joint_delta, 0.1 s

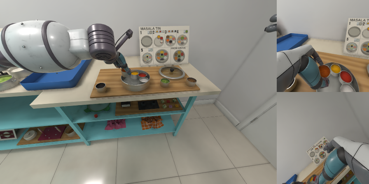R joints 67 65 9 137 -101 62 -83, 593 -227 1213, 29 90 -32, 95 -29 5, 119, tips 21 -14 152, 30 130 154, 6 130 155. L joints 133 62 -89 129 51 -88 128, 728 231 974, 39 -32 -86, -63 -77 0, 32, tips 22 -21 153, 22 -92 155, 9 -56 80. Torso joints 287. Camera 257 23 1244, 73 20 -65, 27 -96 0

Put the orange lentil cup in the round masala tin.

R502501498500500500501500 L512494491527508475526485t501490499i501510498m500500498
